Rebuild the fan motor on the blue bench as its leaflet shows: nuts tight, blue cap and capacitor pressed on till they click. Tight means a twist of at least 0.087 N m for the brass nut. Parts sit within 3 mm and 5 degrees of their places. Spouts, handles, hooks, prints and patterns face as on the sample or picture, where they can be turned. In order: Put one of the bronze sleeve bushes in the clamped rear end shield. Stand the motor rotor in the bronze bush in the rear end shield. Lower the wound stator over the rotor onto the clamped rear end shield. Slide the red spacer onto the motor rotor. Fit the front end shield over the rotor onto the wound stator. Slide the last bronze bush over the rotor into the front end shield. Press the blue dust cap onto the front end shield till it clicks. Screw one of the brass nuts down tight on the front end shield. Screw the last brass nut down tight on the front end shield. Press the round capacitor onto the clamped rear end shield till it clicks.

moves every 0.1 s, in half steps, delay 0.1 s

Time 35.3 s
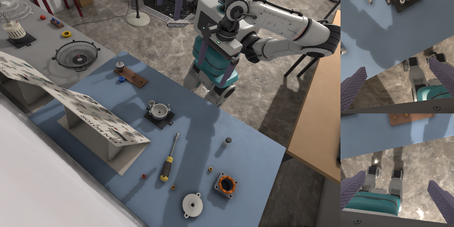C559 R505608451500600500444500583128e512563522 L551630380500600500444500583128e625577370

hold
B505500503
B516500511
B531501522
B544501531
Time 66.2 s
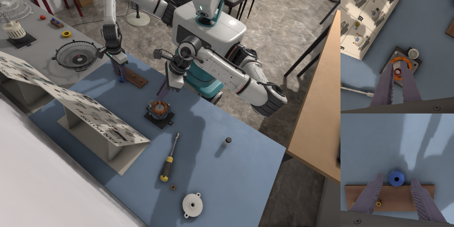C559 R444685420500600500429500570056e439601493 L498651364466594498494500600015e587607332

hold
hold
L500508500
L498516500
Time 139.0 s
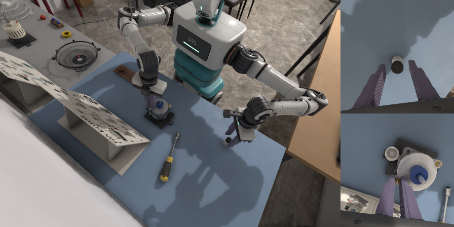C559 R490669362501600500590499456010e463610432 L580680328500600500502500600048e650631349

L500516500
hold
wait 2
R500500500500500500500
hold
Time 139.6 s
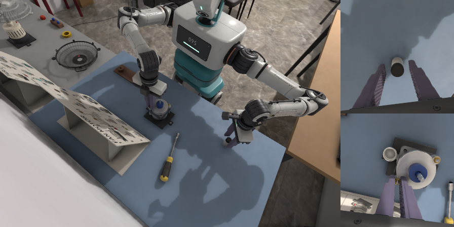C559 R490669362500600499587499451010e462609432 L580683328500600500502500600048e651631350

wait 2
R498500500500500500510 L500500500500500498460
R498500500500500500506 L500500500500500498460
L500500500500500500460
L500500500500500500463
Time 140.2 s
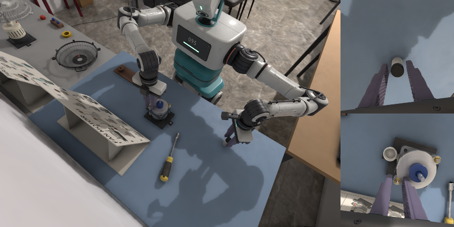C559 R489669362500600499587499451020e462609432 L580683328500600500502500600027e650631350

hold
hold
R500494502 L500492502
R498476501502502500500 L495474505
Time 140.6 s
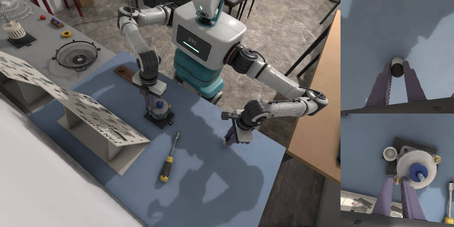C559 R489669362500600499587499451016e462609432 L580683328501600500502500600023e651631350

R488460505502494500500 L482458514500502500500
R472458516500472500500 L459448533500506500500
R449464531500452500500 L438446551502508500500
R432472541500436500500 L426450558500508500500
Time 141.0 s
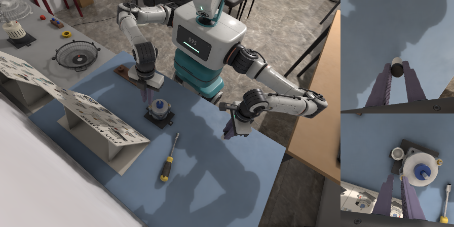C559 R485661364500600500593500464016e462606434 L574673333500600500505500600023e646629346

R423480547500426500500 L420456559500510500500
R422486549500422500500 L418460558502510500500e412460454
R422488549500422500500 L414462558502510500500
R420490549502422500500e464492557 L413464555502510500500
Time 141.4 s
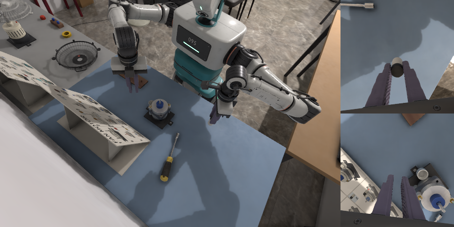C559 R468656375500600499598500519016e451607445 L557664347501600500512500599023e629622335

R420494549502420500500e468490556 L409466552501510502500
R422494549500420500500e468502554 L408468550501510502500
R422494549500422500500e475498554 L404470547500510502500e400446499
R421496547500422500500e479496553 L403474543500510500500e401446509
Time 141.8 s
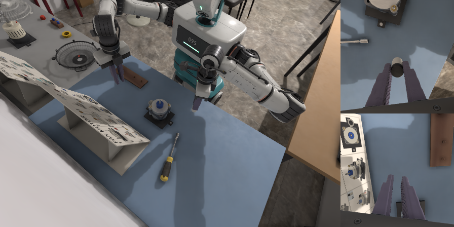C559 R451655387500600500570500572016e444606458 L537656359501600500520499598023e605613330

R423496547500422500500 L402476538500510502500e398462515
R425496546501424502500 L399480535500510502500e399474519
R435498540501434502500 L397484535500510502500e399478527
R452500530500452500500e493498527 L396492531500512502500e404486532
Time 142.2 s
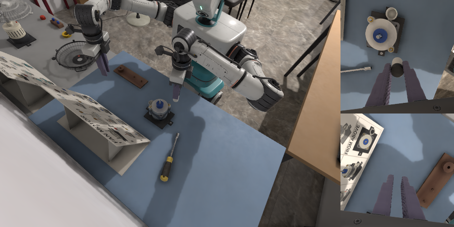C559 R434654397500600500519500598016e439607469 L515651368501600500527500596023e582603334

R471500520500468500500e500488518 L399502525500512502500e412494534
R487498509 L409516519500510502500e422504533
L427534513500506502500e441514523
L455560506500504502500e470526505
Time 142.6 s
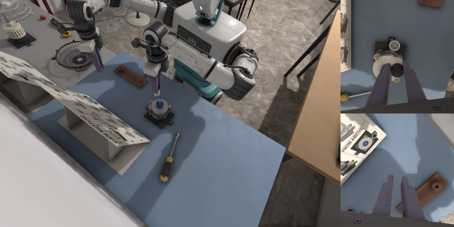C559 R429654401500600499499501600016e438606473 L494653375501600500535499594023e561602342

L481570502
L494560499
L499542498
L500520500
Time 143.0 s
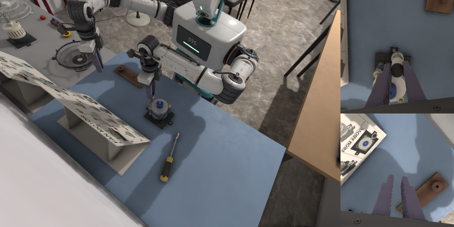C559 R429654401500600500499500600016e438606473 L489666375501600500536500593023e556608343

L502504500
hold
hold
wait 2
L500500498
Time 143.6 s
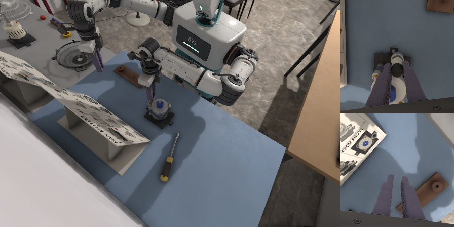C559 R429654401500600500500500600016e438606473 L490667375501600500536500593023e556609342

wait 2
L500510500
L500518500
L500520500
L500518500
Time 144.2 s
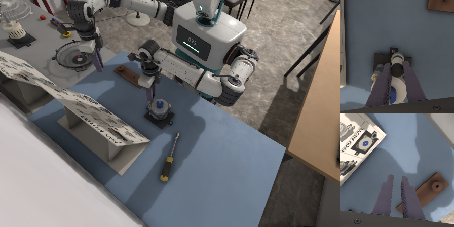C559 R429654401500600500500500600016e438606473 L490669375501600500536500593023e556610342

L498518500
L500522498
L500526498
L500522498
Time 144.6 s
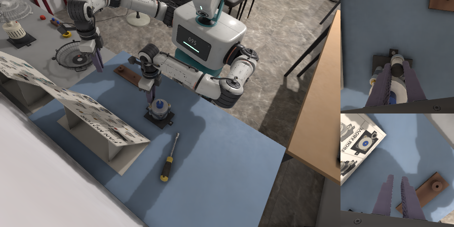C559 R429654401500600500500500600016e438606473 L489674375501600500536500593023e556612341

L500524498
R499502498 L500532498500500500500
L500540498
L500546498
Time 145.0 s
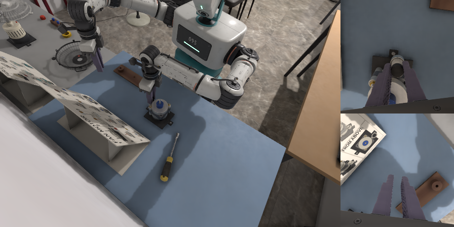C559 R429653401500600499500501600016e438606473 L489675375499600500536500593023e556613340

L501548496
L501544496
L501526496e502502499
L500506498
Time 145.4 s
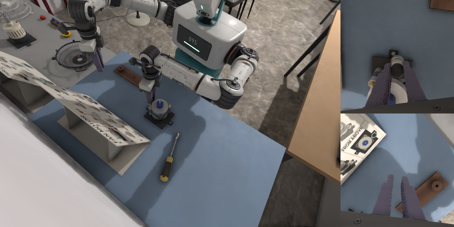C559 R429654401500600499500501600016e438606473 L489675375499600500536500593023e556613340

L500502498
hold
hold
hold
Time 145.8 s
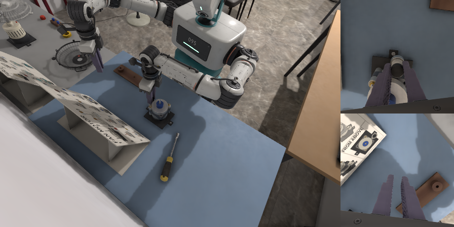C559 R429654401500600500500500600016e438606473 L489675375500600500536500593023e556612341

L500502498500500500510
L500502498500500500509
hold
hold
L500496498
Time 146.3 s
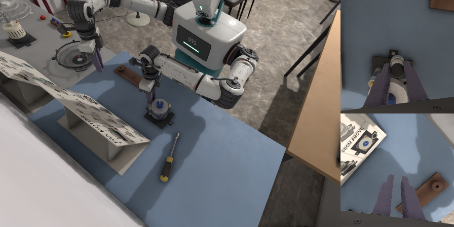C559 R429654401500600500500500600016e438606473 L490675375500600500536500593033e557612341

L500478500
L500458500
L504434499
L512416493500498500500
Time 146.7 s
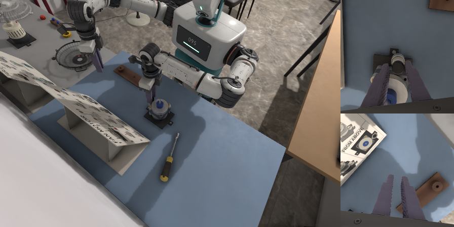C559 R429654401500600500500500600016e438606473 L490670375500600500536500593032e557610341

L533416483500492498500
L556426472500488498500e552464488
L575446462500484500500e575470479
L584464457500482500500e591472479
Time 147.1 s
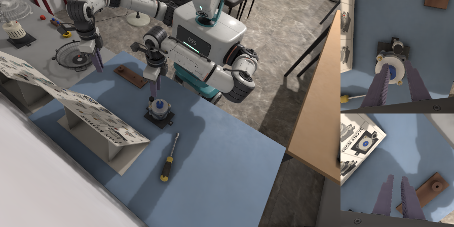C559 R429654401500600500500500600016e438606473 L497652371500600500531500595032e563602340

L589482454500482498500e598484478
L591492454500480498500e596502478
L591504454500480498500e595516480
L591510454500480498500e594522486
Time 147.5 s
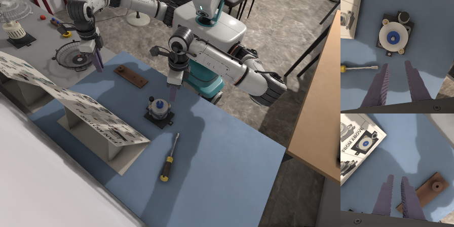C559 R429654401500600500500500600016e438606473 L516647360499600500517500599032e585599335

L586518457500482498500e591528491
L579522461500484498500e581530495
L558524471500488498500
L535522482500492498500
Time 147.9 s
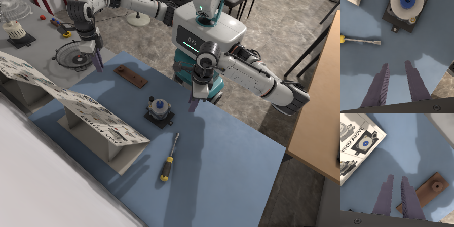C559 R429654401500600500500500600016e438606473 L535651350499600500503500600032e605605332

L514514491
hold
L500500500
hold
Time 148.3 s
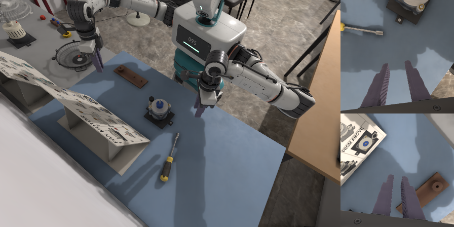C559 R429654401500600500500500600016e438606473 L540654348500600501499499600032e610608332

hold
hold
hold
hold
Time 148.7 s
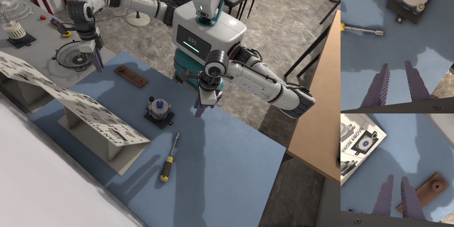C559 R429654401500600500500500600016e438606473 L540654348500600500499500600032e610608332

hold
hold
hold
hold
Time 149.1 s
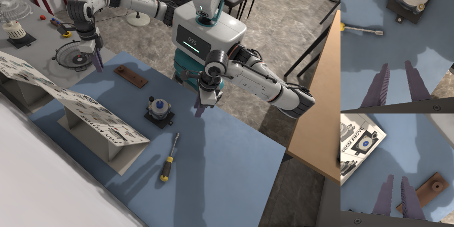C559 R429654401500600500500500600016e438606473 L540654348500600500499500600032e610608332

done
